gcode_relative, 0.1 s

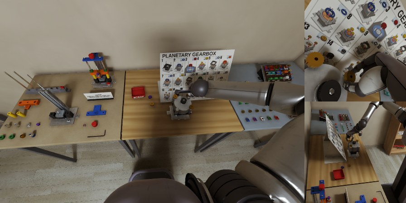R 509 -237 125, 0 1 -100, 94 -33 0, 11, tips 13 23 104, 13 55 105, 5 37 60, -8 34 53. Base. Camera 121 -8 670, 55 -4 -83, -7 -100 0

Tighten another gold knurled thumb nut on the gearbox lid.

G91 G1 X0.0 Y0.0 Z0.0 A0.2 B0.1 C-13.0 S0.0
